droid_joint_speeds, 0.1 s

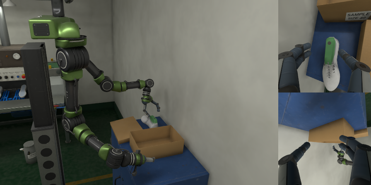R joints 59 -14 99 -108 61 -23, 420 -375 1030, 61 60 -52, -75 65 -13, 78, tips 0 -48 146, 12 47 147, -12 47 146. L joints 0 31 61 27 -111 -4, 661 108 1041, 34 -47 -82, -94 -9 -34, 72, tips 0 45 146, 12 -44 147, -12 -44 147. Torso joints 835. Camera 74 -1264 1803, 30 88 -37, 95 -31 2

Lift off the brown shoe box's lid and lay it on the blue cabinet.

[0.00, 0.00, 0.00, 0.00, 0.00, 0.00, 0.38, 0.000, 0.000, 0.000, 0.000, 0.000, 0.000, 0.000, 0.000, 0.000, -0.06, -0.34, 0.53, 0.02, -0.07, 0.11, 0.43, 0.000, 0.000, 0.000, 0.000, 0.000, 0.000, 0.000, 0.000, 0.000, 0.000]
